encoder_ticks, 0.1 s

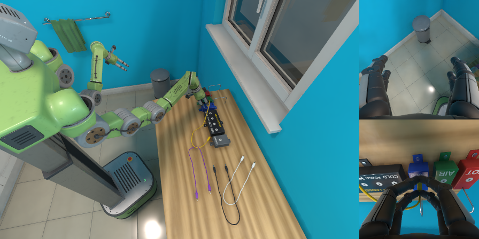R joints -9 50 2 51 13 -101 -17, 754 -171 69, 35 -26 -90, 56 83 -2, 0, tips 18 -4 146, 18 5 147, -18 8 147, -18 -7 147. L joints 38 -16 63 87 42 -121 112, 470 504 177, 45 36 -82, 37 -91 -19, 126, tips 18 74 147, 18 -74 147, -18 -74 147, -18 74 147. Torso joints 615. Base. Camera 136 -668 924, 37 47 -80, 76 -65 -3
1947,2618,2066,2624,2194,904,1852,0,18,-4,146,18,5,147,-18,8,147,-18,-7,147,2484,1868,2760,3033,2523,669,3326,126,18,74,147,18,-74,147,-18,-74,147,-18,74,147,615,0,0,2048

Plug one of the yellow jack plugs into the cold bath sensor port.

1946,2616,2068,2627,2194,901,1854,0,18,-4,143,18,-1,141,-18,0,141,-18,0,141,2485,1867,2760,3034,2523,669,3325,126,18,74,147,18,-74,147,-18,-74,147,-18,74,147,616,0,0,2048
